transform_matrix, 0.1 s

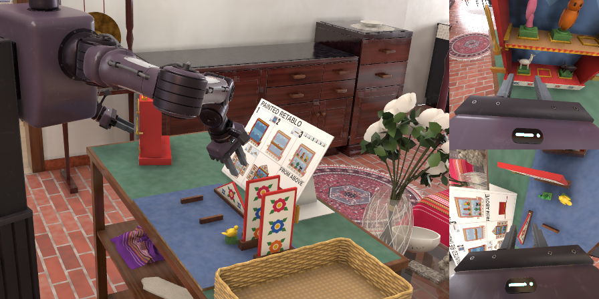R 425 -345 212, 49 -1 -87, -87 -7 -49, 32. L 561 393 83, 72 -51 -47, -58 -82 0, 43. Base. Camera -583 -1343 825, 64 67 -37, 73 -68 4
right matrix: 0.057 -0.872 0.487 0.425 -0.998 -0.069 -0.006 -0.345 0.039 -0.485 -0.873 0.212; gripper: 0.032
left matrix: 0.386 -0.579 0.719 0.561 -0.269 -0.816 -0.512 0.393 0.883 0.005 -0.470 0.083; gripper: 0.043
base: 0.000 0.000 0.000

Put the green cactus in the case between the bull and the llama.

right matrix: -0.195 -0.857 0.477 0.419 -0.978 0.207 -0.028 -0.359 -0.075 -0.472 -0.878 0.220
left matrix: 0.387 -0.579 0.718 0.561 -0.269 -0.815 -0.513 0.393 0.882 0.006 -0.471 0.083
